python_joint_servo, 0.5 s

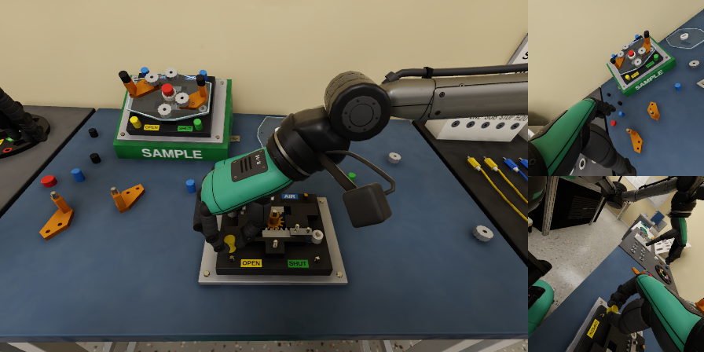R joints 133 60 -117 133 115 -40 -19, 366 -48 83, 0 8 -100, 15 98 8, 6, tips 16 35 124, 24 55 125, 6 57 125, -10 41 57, -22 40 52. L joints 71 59 -36 124 65 -94 40, 497 205 155, 0 0 -100, -99 17 0, 96, tips 15 12 123, 21 -106 124, 4 -106 125, -13 -107 122, -28 -104 102. Torso joints 181. Base. Head -16 32. Camera 175 -25 380, 69 -23 -69, -26 -96 5
right.servo_j([2.323, 1.044, -2.043, 2.329, 2.002, -0.700, -0.332])
right.gripper.move(0.006)
right.move_thumb(0.016, 0.035, 0.124)
right.move_index(0.024, 0.055, 0.125)
right.move_middle(0.006, 0.057, 0.125)
right.move_ring(-0.010, 0.041, 0.057)
right.move_little(-0.022, 0.040, 0.052)
left.servo_j([1.241, 1.021, -0.621, 2.166, 1.131, -1.646, 0.704])
left.gripper.move(0.096)
left.move_thumb(0.015, 0.012, 0.123)
left.move_index(0.021, -0.106, 0.124)
left.move_middle(0.004, -0.106, 0.125)
left.move_ring(-0.013, -0.107, 0.122)
left.move_little(-0.028, -0.104, 0.102)
torso.move(0.181)
base.move(0.000, 0.000, 0.000)
head.move(-0.273, 0.558)

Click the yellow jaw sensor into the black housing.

right.servo_j([2.315, 1.044, -2.069, 2.330, 1.984, -0.685, -0.341])
right.gripper.move(0.000)
right.move_thumb(0.016, 0.044, 0.121)
right.move_index(0.023, 0.051, 0.123)
right.move_middle(0.006, 0.051, 0.122)
right.move_ring(-0.010, 0.042, 0.056)
right.move_little(-0.021, 0.041, 0.051)
left.servo_j([1.242, 1.021, -0.621, 2.165, 1.131, -1.647, 0.703])
head.move(-0.275, 0.556)
